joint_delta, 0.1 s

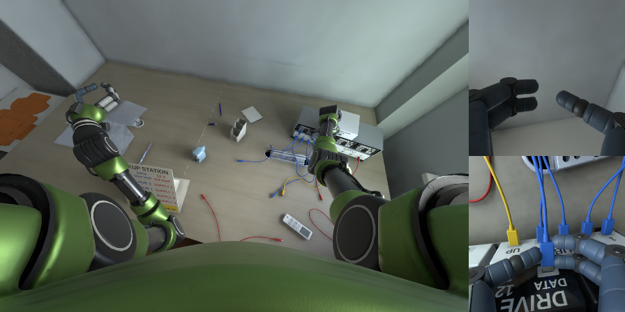R joints 23 40 44 -34 -82 -85, 644 -519 838, 10 8 -99, 38 92 11, 10, tips 0 -13 127, 12 14 133, -12 13 128. L joints 35 0 141 0 -40 -89, 552 421 1313, 99 -9 13, 8 99 11, 20, tips 0 19 129, 12 -18 130, -12 -18 130. Torso joints 667. Base. Head 0 62. Camera 112 -15 1654, 46 1 -89, 0 -100 -1

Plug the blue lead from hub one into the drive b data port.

R499506500500501500490t500513492i500490495m500485491 L500501499500500500500t500500500i500500500m500500500 B500500500 E500500
